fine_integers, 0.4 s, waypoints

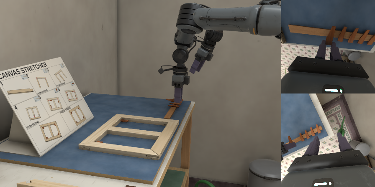R 578 -211 182, 43 3 -90, 8 -100 0, 60. L 546 15 73, 2 0 -100, 29 -96 1, 19. Base. Camera -166 1288 460, 57 -78 -24, -81 -59 1
57804,-21082,18157,-30474,-1296,-6836,5981,54624,1540,7345,31039,4648,379,1936,0,0,0

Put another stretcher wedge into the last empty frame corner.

57746,-20980,18111,-30472,-1294,-6823,5981,53471,8344,8937,30949,-2130,3204,1459,9,-3,0
